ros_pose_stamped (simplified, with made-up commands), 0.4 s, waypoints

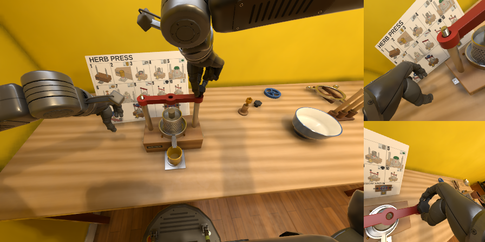R 433 -80 261, 1 0 -100, 79 -61 1, 26, tips 3 25 123, 24 63 125, 6 69 125, -10 42 57, -22 42 51. L 420 203 143, 0 0 -100, -100 0 0, 52, tips 15 -13 125, 24 -80 126, 7 -80 125, -10 -40 66, -22 -40 60. Base. Head -5 45. Camera 107 -3 488, 65 -6 -76, -8 -100 1
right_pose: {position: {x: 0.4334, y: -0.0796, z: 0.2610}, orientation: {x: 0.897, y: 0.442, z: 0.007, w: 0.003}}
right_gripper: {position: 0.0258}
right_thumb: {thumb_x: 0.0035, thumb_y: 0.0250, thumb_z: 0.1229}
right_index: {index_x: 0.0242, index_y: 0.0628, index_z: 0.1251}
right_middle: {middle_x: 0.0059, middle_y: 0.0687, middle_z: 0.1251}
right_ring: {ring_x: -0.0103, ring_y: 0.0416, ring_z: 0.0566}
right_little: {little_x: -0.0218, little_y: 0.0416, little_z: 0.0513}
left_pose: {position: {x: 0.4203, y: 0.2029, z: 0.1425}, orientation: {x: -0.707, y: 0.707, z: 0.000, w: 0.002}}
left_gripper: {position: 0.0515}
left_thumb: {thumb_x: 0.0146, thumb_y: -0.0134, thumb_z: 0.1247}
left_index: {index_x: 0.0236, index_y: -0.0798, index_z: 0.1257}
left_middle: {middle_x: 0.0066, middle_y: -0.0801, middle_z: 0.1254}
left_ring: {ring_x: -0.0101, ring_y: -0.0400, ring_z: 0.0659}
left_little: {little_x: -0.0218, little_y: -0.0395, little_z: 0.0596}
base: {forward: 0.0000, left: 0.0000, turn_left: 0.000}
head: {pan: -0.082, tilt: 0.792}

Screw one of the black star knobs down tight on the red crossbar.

right_pose: {position: {x: 0.4308, y: -0.0824, z: 0.2592}, orientation: {x: 0.900, y: 0.435, z: 0.003, w: 0.003}}
right_gripper: {position: 0.0248}
right_thumb: {thumb_x: 0.0030, thumb_y: 0.0242, thumb_z: 0.1230}
right_index: {index_x: 0.0238, index_y: 0.0636, index_z: 0.1252}
right_middle: {middle_x: 0.0064, middle_y: 0.0693, middle_z: 0.1252}
right_ring: {ring_x: -0.0102, ring_y: 0.0414, ring_z: 0.0566}
right_little: {little_x: -0.0212, little_y: 0.0409, little_z: 0.0519}
left_pose: {position: {x: 0.4199, y: 0.2026, z: 0.1428}, orientation: {x: -0.707, y: 0.707, z: 0.000, w: 0.002}}
left_thumb: {thumb_x: 0.0147, thumb_y: -0.0135, thumb_z: 0.1247}
left_index: {index_x: 0.0236, index_y: -0.0799, index_z: 0.1257}
left_middle: {middle_x: 0.0066, middle_y: -0.0801, middle_z: 0.1253}
left_ring: {ring_x: -0.0102, ring_y: -0.0399, ring_z: 0.0659}
left_little: {little_x: -0.0219, little_y: -0.0397, little_z: 0.0591}
base: {forward: 0.0001, left: 0.0000, turn_left: 0.000}
head: {pan: -0.084, tilt: 0.792}
